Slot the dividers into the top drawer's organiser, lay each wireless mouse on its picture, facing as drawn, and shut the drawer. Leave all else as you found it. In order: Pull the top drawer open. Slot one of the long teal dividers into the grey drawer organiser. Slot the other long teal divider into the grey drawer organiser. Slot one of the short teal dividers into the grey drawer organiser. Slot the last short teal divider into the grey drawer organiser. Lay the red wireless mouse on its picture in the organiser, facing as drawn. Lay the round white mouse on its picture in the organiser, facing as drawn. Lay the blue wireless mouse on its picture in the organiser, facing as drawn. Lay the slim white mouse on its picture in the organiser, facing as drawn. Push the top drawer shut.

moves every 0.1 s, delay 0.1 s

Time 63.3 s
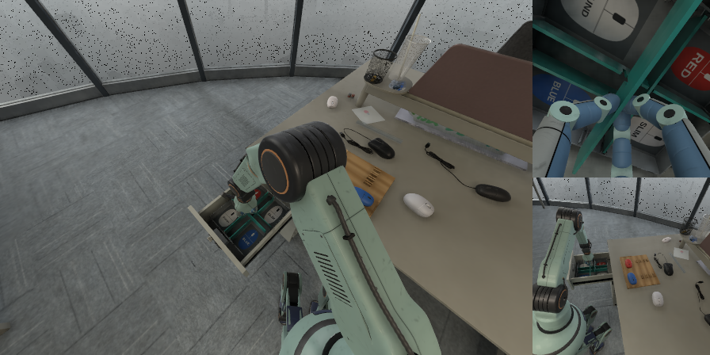C556 R485686329497600503571500570000t500490646i505504646m495504645e518551291 E509557

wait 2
R499501499
R498503499500499499500
R499505499
R500506500
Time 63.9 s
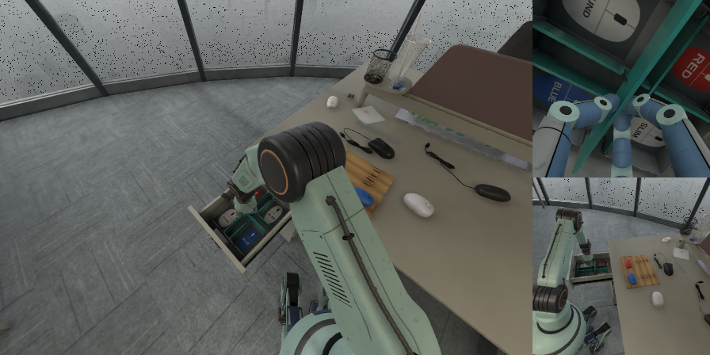C556 R484687328497600504570499571000t500490646i505504646m495504645e518552291 E509557

R500506500
R500505500
R501505499
R501505499
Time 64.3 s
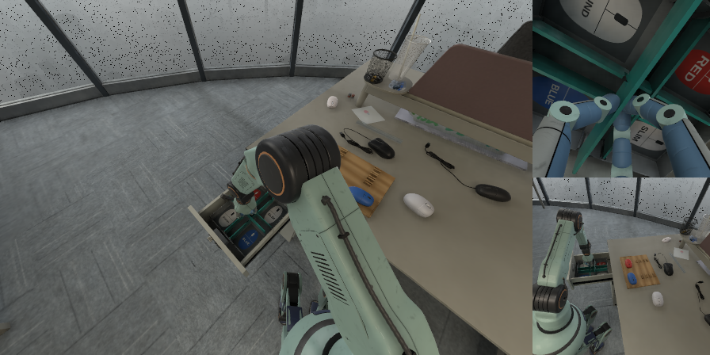C556 R484689328498600503570499571000t500490646i505504646m495504645e517554292 E509557

R501503498
R502502498
R501503499499500499500
R500504500
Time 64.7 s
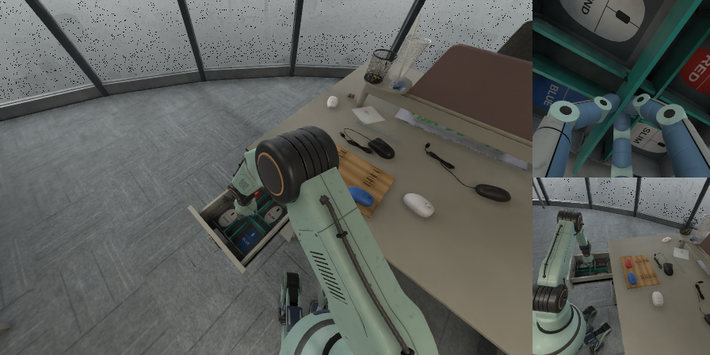C556 R485691328498600503570499571000t500490646i505504646m495504645e517555292 E509557

R499504501498500498500
R499504501
R499503501499500499500
hold
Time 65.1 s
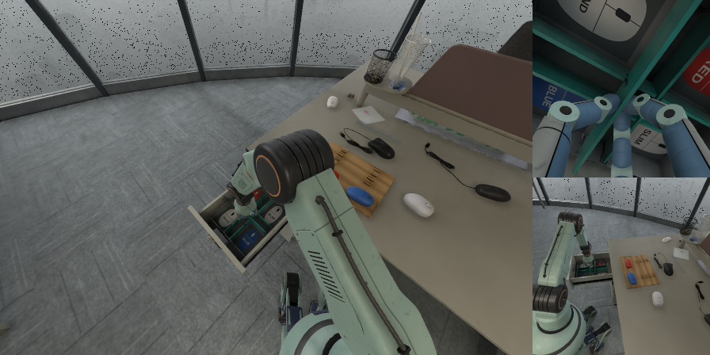C556 R485693328500600501570499571000t500490646i505504646m495504645e516557293 E509557

hold
hold
R499504500
R499508501499500499500
R500509501
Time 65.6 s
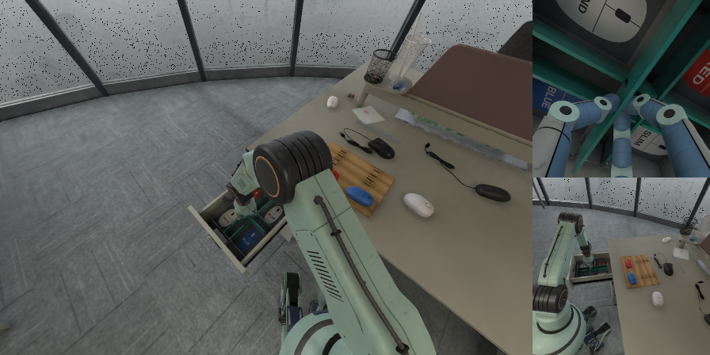C556 R484694328500600501570499571000t500490646i505504646m495504645e515559294 E509557

R500508500
R500506500
R500505500
hold
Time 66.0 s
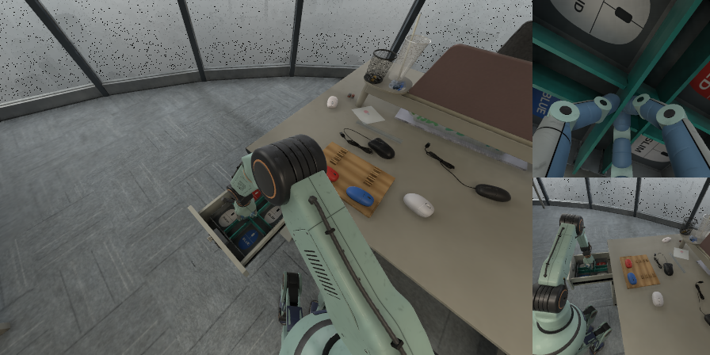C556 R484697328501600500570499571000t500490646i505504646m495504645e515562295 E509557

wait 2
Rt500513493i484490489m516490489
R500499500t500499500i499500500m501500500
R500498500t500498500i502501500m498501500
R500498501t500497500i503502500m497502500
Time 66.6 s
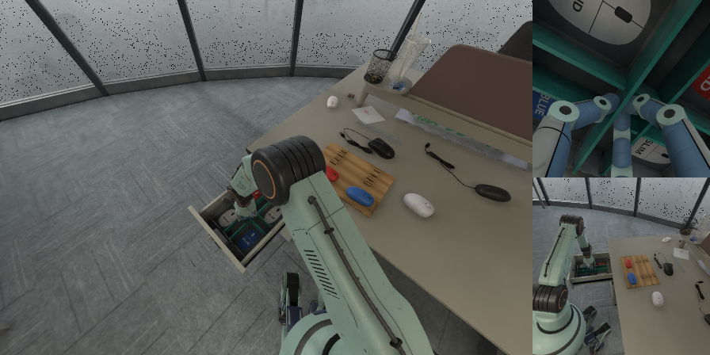C556 R484697328501600500570499571002t500488647i506505647m494505646e515561294 E509557

R501498501t500493499i509505499m492504499
R501497501t500491499i509504500m492504500
R500493500t500495500i510504500
R499489499t500499501i509503501m496502501
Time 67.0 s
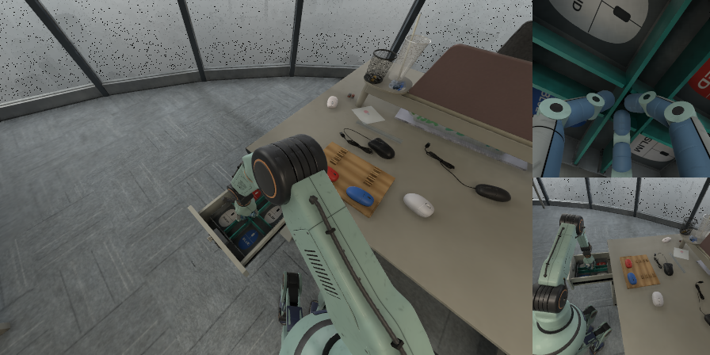C556 R485695329501600500570499571020t500480646i513509645m486509646e515560294 E509557

R495490495i505502501
R492496492i500500501
R494505494
R498509498
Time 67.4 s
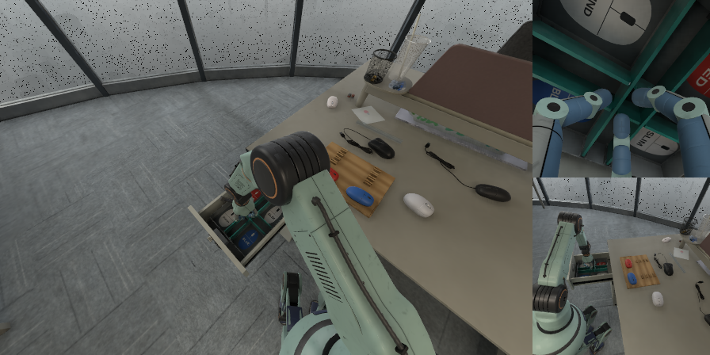C556 R482694326501600500570499571023t500481647i518510647m484510646e514558293 E509557

R500499500
R501486500
R502475501
R503468503
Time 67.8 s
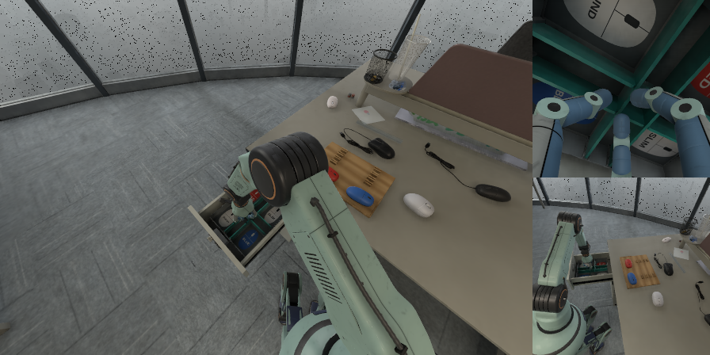C556 R483691326501600500570499571022t500481647i517510647m484510646e515555291 E509557

R504463505
R504463505
R503476503
R502492501
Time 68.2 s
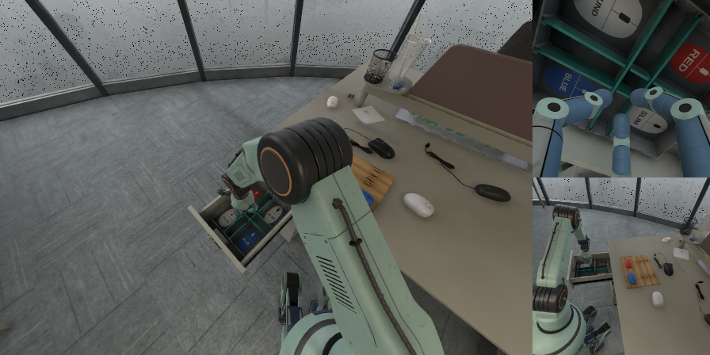C556 R484676328501600500570499571022t500481647i517510647m484510646e519545288 E509557

hold
hold
R500475500t500494500i505503500m494503500
R499449500t500482500i515509500m484509500
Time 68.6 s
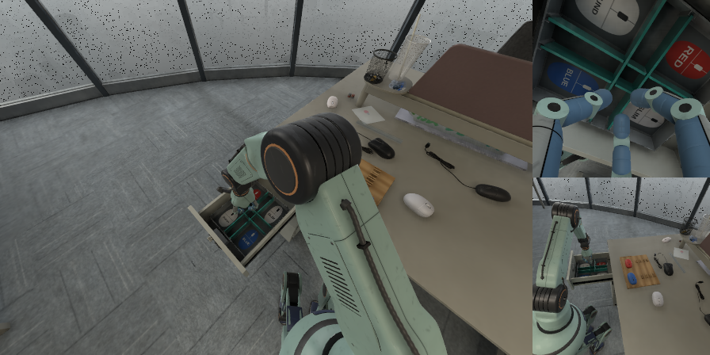C556 R485674328501600500570499571022t500480647i517510647m484510646e521542286 E509557

R500438500t500473500i525514500m475514500
R502441501t500472500i525515500m474514500
R508446504m482510500
R516453507
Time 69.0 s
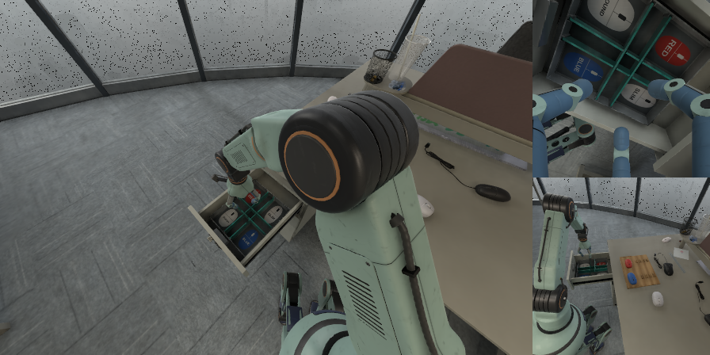C556 R486646329501600500570499571085t500449647i543525647m457525647e528529277 E509557

R525463509
R531473511
R538482514i501500500
R544488516500501500500
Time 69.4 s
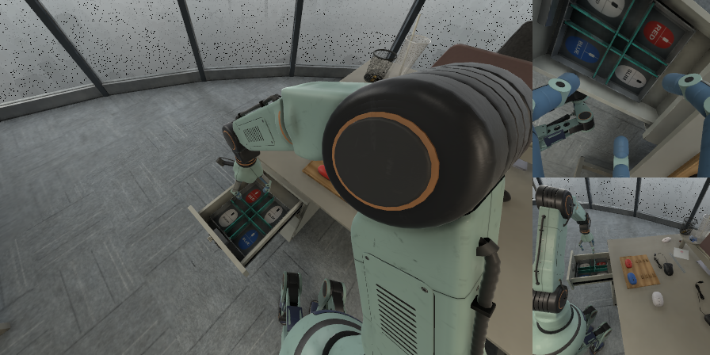C556 R497634332501600500570499571091t500446647i546527647m453527647e537522273 E509557

R550493518
R555498519
R556500520500500500500
R556501520
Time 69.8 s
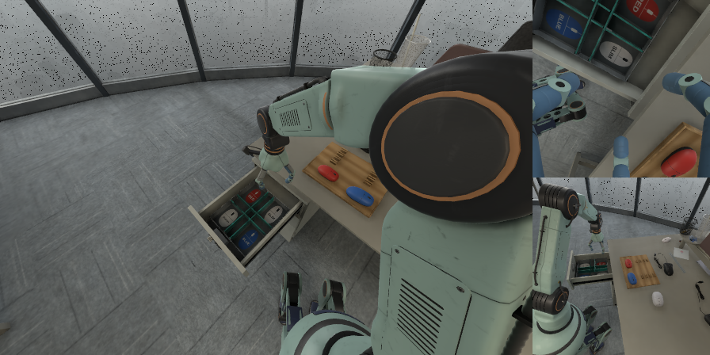C556 R519631340500600500571500570091t500446647i546527647m453527647e546521273 E509557

R557500521
R558500521500501500500
R556501520
R553501519
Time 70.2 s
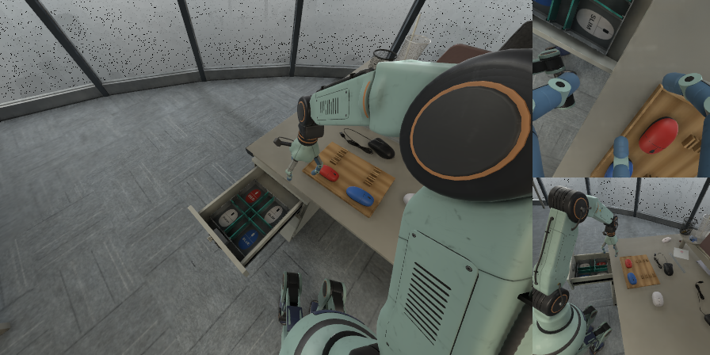C556 R547631349499600500572501570091t500446647i546527647m453527647e555523277 E509557

R547501516
R542503515
R541510513
R539516511500501499500
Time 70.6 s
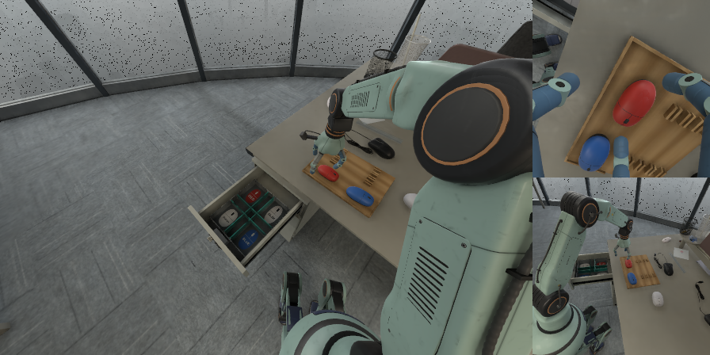C556 R564632355499600500572501570091t500446647i546527647m453527647e562527281 E509557

R525512507
R509505503
R500500500
hold
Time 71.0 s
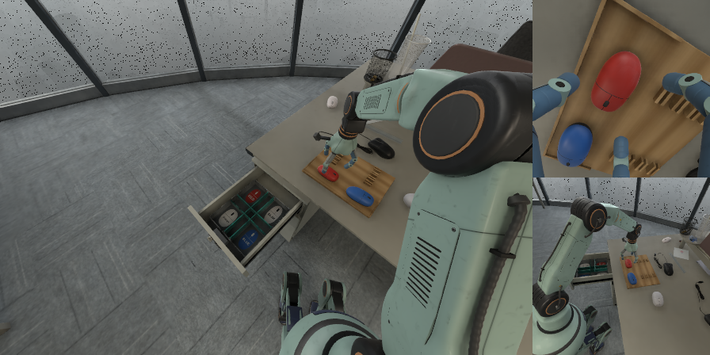C556 R573636357500600500572500569091t500446647i546527647m453527647e564530284 E509557

hold
hold
R502506499t500505500i496498500m504498500
R504512499
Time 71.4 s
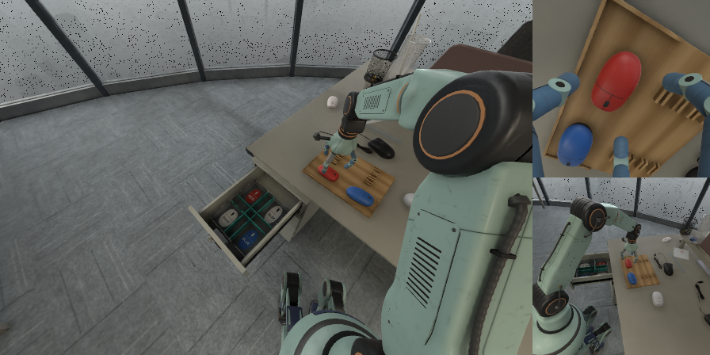C556 R574638357500600500572500569088t500448647i545526647m455526647e564530284 E509557

R505515499501499501500i496498500m504498500
R504514499t500504500i496498500m504498500
R502514499t500507499i492495499m509495499
R501515500t500502500i498499500m503499500
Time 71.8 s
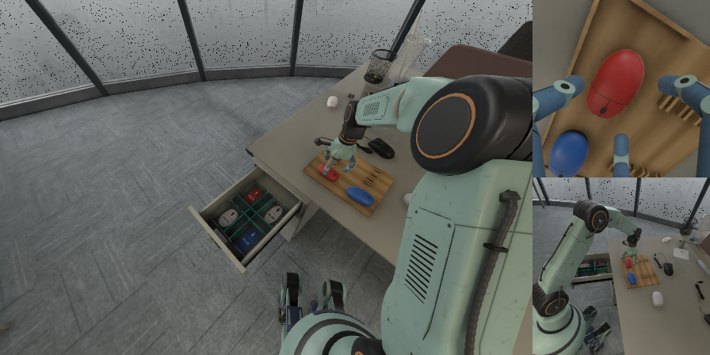C556 R575644357499600500572500570077t500454647i540523647m460523646e565532286 E509557

R501516500t500508499i490494499m509494499
R500514500t500499500i502501500m498501500
R500509500t500498500
hold
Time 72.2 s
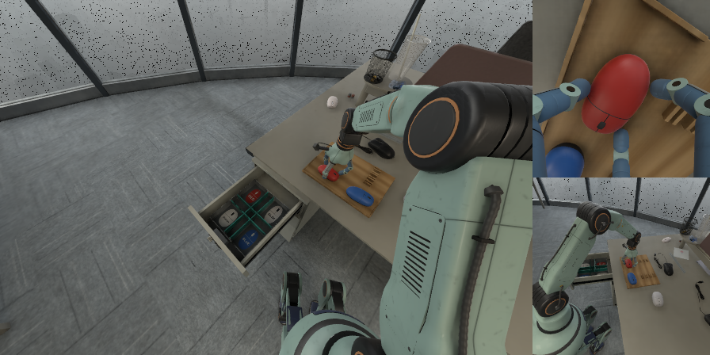C556 R575649357499600501572500570073t500455646i538522646m462522646e566535288 E509557

hold
hold
Rt500505500i496498500m504498500
hold
Rt500505500
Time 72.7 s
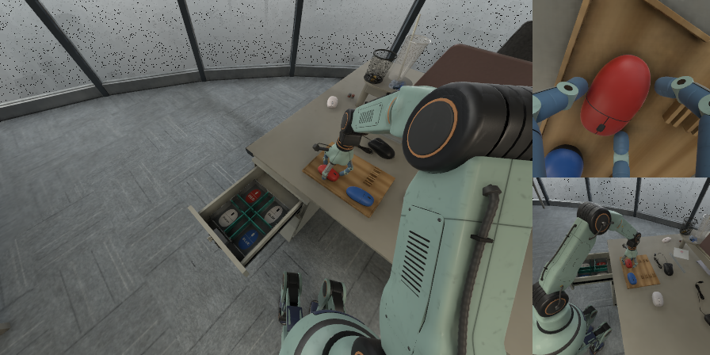C556 R575649357499600501572500570070t500457647i537522646m463521646e566535288 E509557

Rt500505500i496498500m504498500
Rt500505500i496497500m504498500
Rt500505500i496497500m504498500
Rt500503500
Rt500508498i490494498m509494498
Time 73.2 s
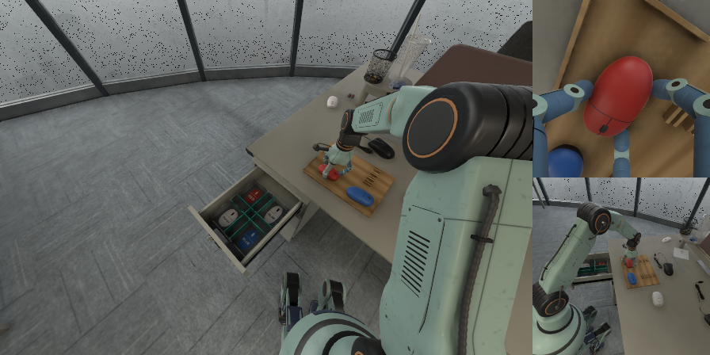C556 R575649357499600501572500570063t500461647i534520647m466520647e566535288 E509557

Rt500513496i484490495m515490495
Rt500514496i483490495m516490495
R500499500t500514496i486489495m513491496
R500494500i489489496m509491497
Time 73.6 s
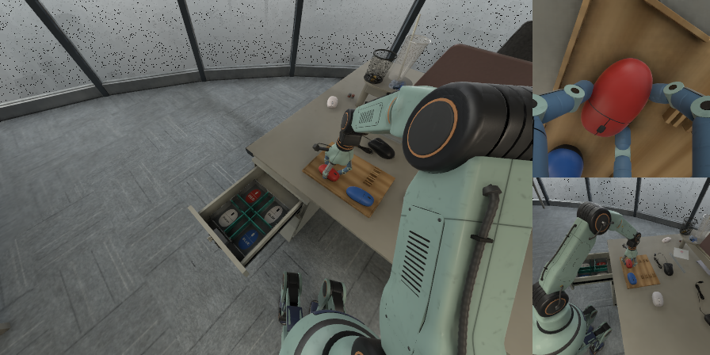C556 R575649357499600501572500570056t500461647i529521646m473519645e566535288 E509557

R500486500i490487496m506491498
R500475500i491487496
R498468500
R493467500500497500500
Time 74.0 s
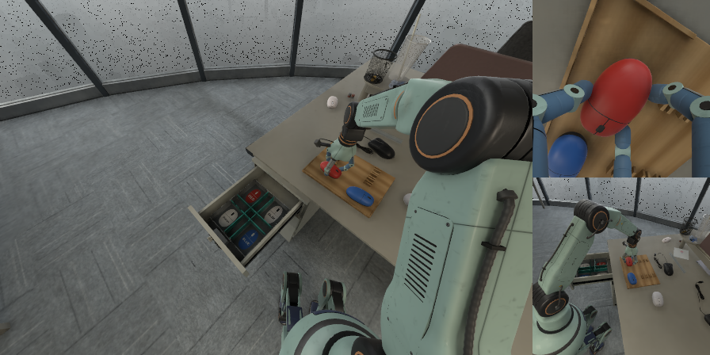C556 R575640357499600501572500570056t500461647i529520646m472518645e565530284 E509557

R484472500499493500500i491486496m506490497
R467482501499484500500
R451492501500474500500
R443498501500470500500i492486496m505490498
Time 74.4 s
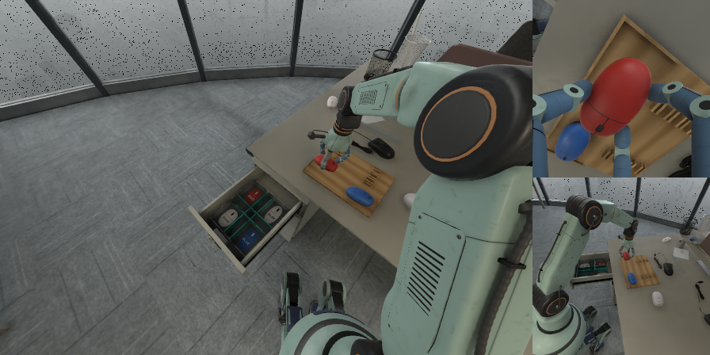C556 R561631357500600500553500585056t500460647i530519646m472517645e560527281 E509557

R440499500500469500500
R440500500500469500500
R439500501500469501500
R439500501500470501500i493486496m503491498
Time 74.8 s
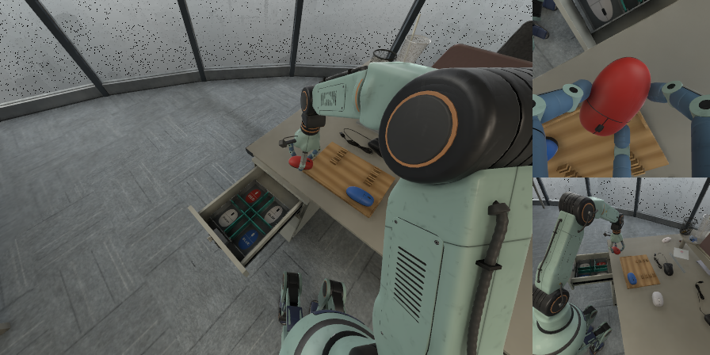C556 R532631358500600500503500600056t500460647i530518646m472517646e550529283 E509557

R438500501500469501500
R440500500500469501500
R439500500500469501500
R442503500500469500500i493486496m502491498
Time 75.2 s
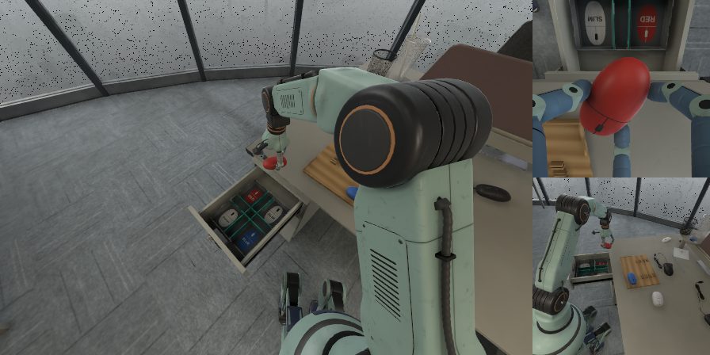C556 R508631358500600500463500593056t500460647i530518646m472517646e538533285 E509557

R447507501500470500500
R456516501500476501500
R466526500500482501500m501490498
R478538500500490501500
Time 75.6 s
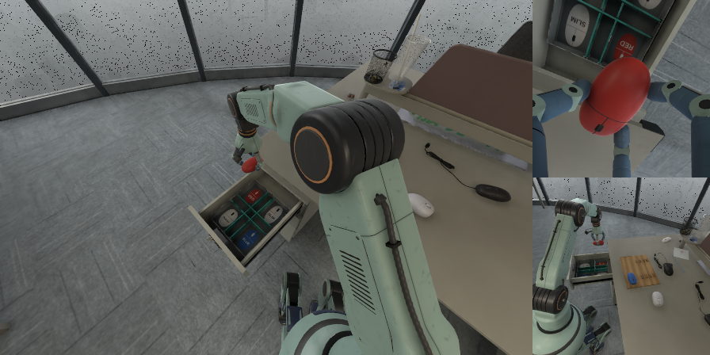C556 R489638359501600499432501573056t500459647i530518646m472517646e527542289 E509557

R488549500
R496556500
R500558500
R502555501501500500500
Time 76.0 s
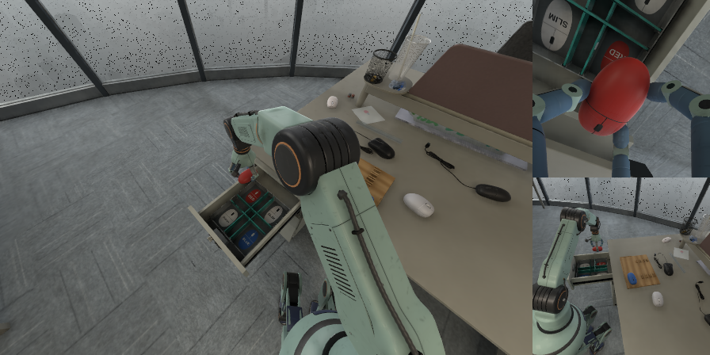C556 R486661359500600499430501571056t500459647i530518646m472516646e523555295 E509557

R503550502
R504547503
R504546504
R504540504
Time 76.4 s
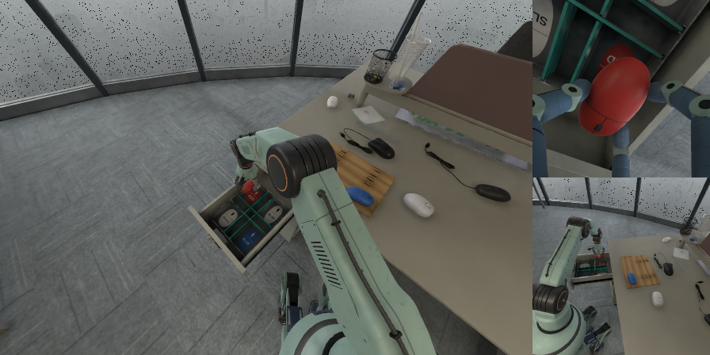C556 R487683360500600500430500571056t500459647i530518646m472516645e521568300 E509557

R504532504
R503517503
R502505501
hold
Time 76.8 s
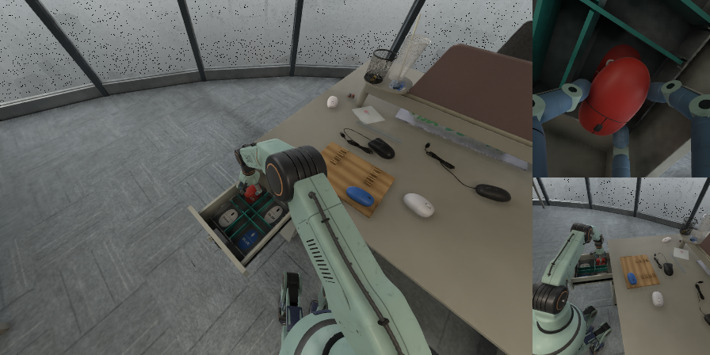C556 R488691362500600500430500571056t500459647i530518646m472516645e521575302 E509557

hold
R499505500500498500500
R498510500500497500500
R499513500500498500500
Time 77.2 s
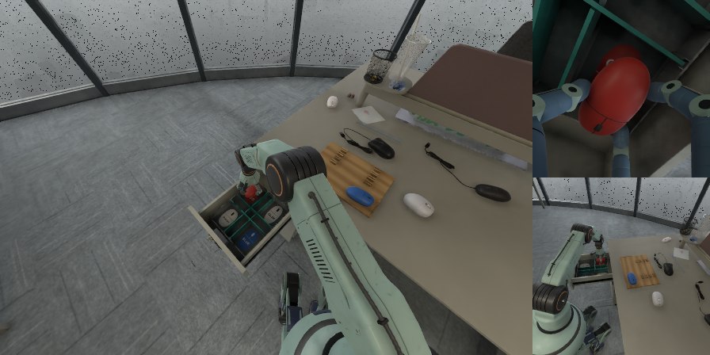C556 R488694362500600500428500569056t500459647i530518646m472516645e520577302 E509557

R500514500
R500514500
R500513500
R500511500
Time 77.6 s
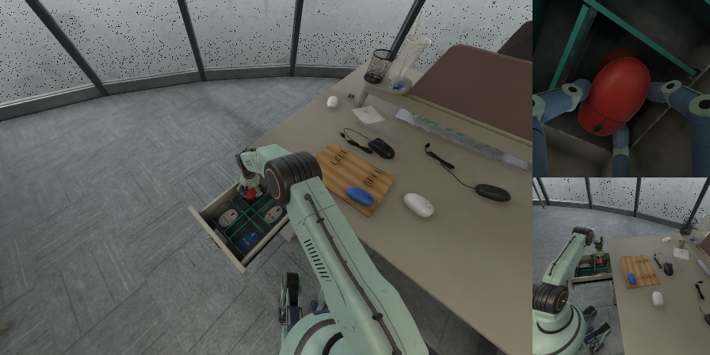C556 R488699362500600500427500569056t500459647i530518646m472516645e520582303 E509557

R500509499
R500506500
R500505500
R500504500
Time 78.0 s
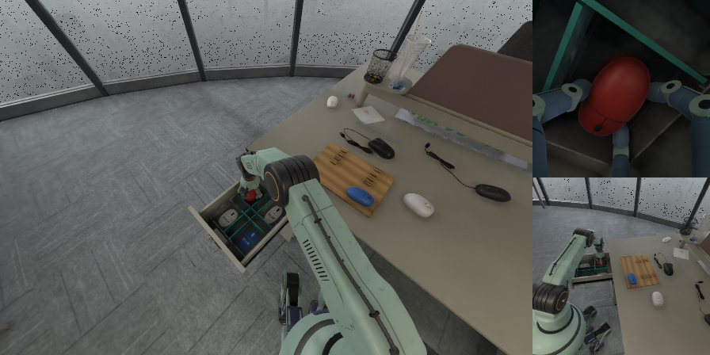C556 R488703362500600500427500569056t500459647i530518646m472516645e519584303 E509557

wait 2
Rt500513497i495491497m502495499
Rt500504499i498497499m500498499
R500499500t500499500i501500500m499500500
R500492500t500499500i501500500m499500500
R500483500i501500500
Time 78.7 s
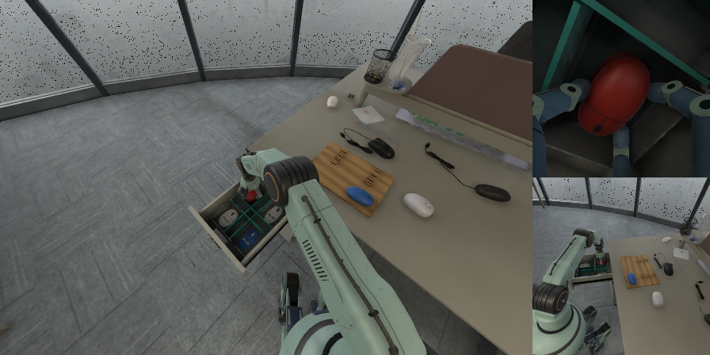C557 R488702362500600500427500569059t500457647i531519646m471517645e519584303 E509557

R499472500
R499464499t500502500i503501500m496502500
R496454497t500503500m496503501
R494448494i503501501m496503501
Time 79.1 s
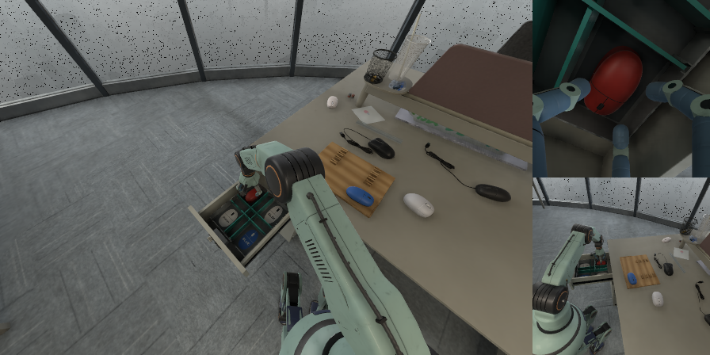C556 R487687361500600500427500569061t500459647i533519646m468518646e520571301 E509557

R494443494
R496439496
R498437498m499501500
R500440499
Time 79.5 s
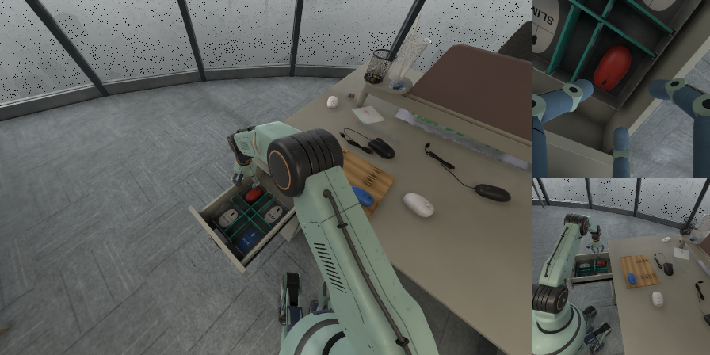C556 R485660359500600501428499569063t500460647i534520647m466519646e523554295 E509557

R503442500499499500500
R507445499499500500500
R517456497499504500500
R527467494500508500500
